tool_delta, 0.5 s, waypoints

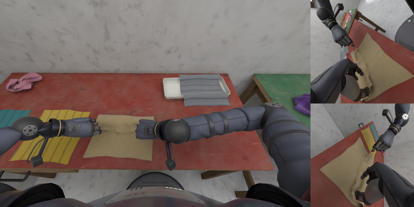R -37 534 221, 1 90 43, -100 1 1, 22, tips 15 21 124, 15 72 125, 6 43 74, -10 40 66, -21 39 60. L -279 535 229, 1 91 43, -100 1 1, 22, tips 15 -21 124, 15 -72 125, 6 -43 74, -10 -40 66, -21 -39 59. Base. Head 0 54. Camera 1407, 0 81 58, 100 0 0

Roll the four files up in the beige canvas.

R591508484499549511501t500500500i500500500m500500500r500500500l500501499 L589517485501550490500t500499500i500500500m500500500r500500499l500500500 B500500500 E499500
